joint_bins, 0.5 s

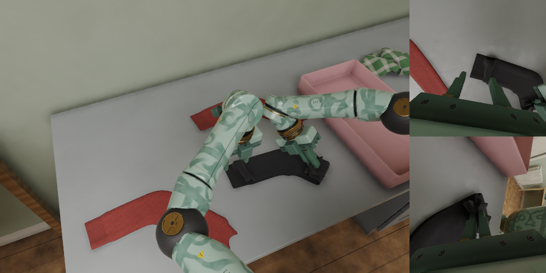R joints 103 -5 -130 44 -103 138 -131, 498 -108 28, -61 -36 -71, -61 -35 71, 7. L joints 90 23 -73 82 119 -124 98, 575 117 81, -1 0 -100, -2 -100 0, 52. Torso joints 225. Base. Camera 212 374 750, 56 -26 -78, -43 -90 -1

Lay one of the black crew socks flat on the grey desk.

132 134 133 140 129 124 137 65 132 133 128 131 134 125 128 121 128 128 128 128
